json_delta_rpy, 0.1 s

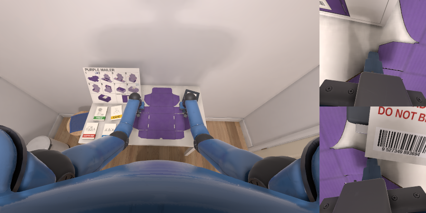R 574 -181 822, 14 0 -99, 0 -100 0, 0. L 573 180 814, 14 1 -99, 0 -100 -1, 0. Base. Camera 97 2 1699, 50 1 -86, 3 -100 0

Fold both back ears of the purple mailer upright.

{"right": {"position": {"x": 0.1, "y": 0.9, "z": 4.7}, "rotation": {"roll": 0.6, "pitch": 0.0, "yaw": 0.0}}}
